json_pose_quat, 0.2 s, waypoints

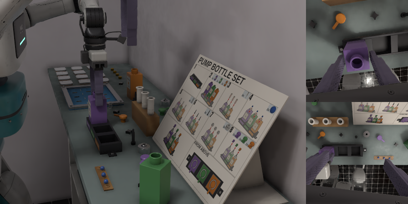R 437 -53 331, 0 0 -100, 0 -100 0, 128. L 350 92 106, 0 0 -100, 14 -99 0, 59. Base. Camera 307 -1092 509, 18 93 -33, 98 -18 2
{"right": {"position": [0.437, -0.053, 0.331], "rotation": [0.000, -1.000, 0.000, 0.000], "gripper": 0.128}, "left": {"position": [0.350, 0.092, 0.106], "rotation": [0.001, -0.997, -0.072, 0.001], "gripper": 0.059}, "base": [0.000, 0.000, 0.000]}

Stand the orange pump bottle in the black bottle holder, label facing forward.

{"right": {"position": [0.429, -0.085, 0.339], "rotation": [0.001, -1.000, 0.000, -0.001]}, "left": {"position": [0.355, 0.099, 0.139], "rotation": [0.001, -0.997, -0.072, -0.001]}}
